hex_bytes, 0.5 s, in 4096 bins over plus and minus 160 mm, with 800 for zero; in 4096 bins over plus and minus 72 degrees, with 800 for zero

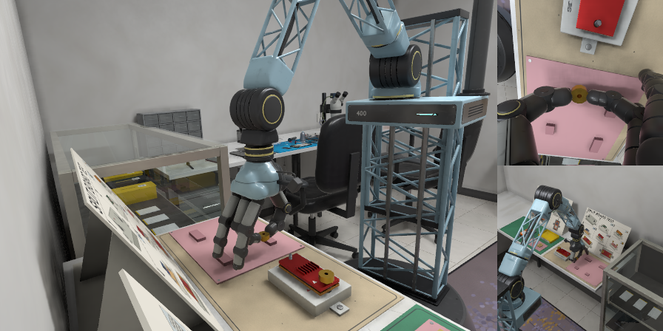R 13 316 615, -1 100 -1, -74 -1 -67, 19, tips 0 -23 157, 30 95 176, 0 19 160, -30 99 174. Camera 357, -1 24 97, 100 6 0

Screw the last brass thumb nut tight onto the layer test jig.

9FD85567F8038055CFF8C8008008008008008008007FA7F18007D3819
